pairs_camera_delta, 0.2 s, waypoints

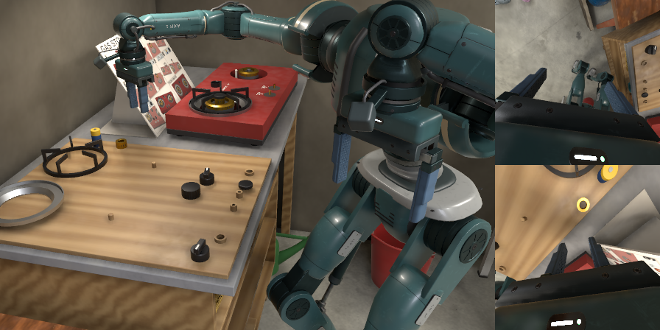R -293 -160 1242, 1 88 48, -70 -34 63, 42. L 167 33 597, 0 87 48, -64 -37 67, 110. Base. Camera 586, 0 -88 -48

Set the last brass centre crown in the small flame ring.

R: position x=-46 y=+29 z=-2 rotation rx=+0.1 ry=-3.7 rz=-1.5 | L: position x=+0 y=+0 z=+0
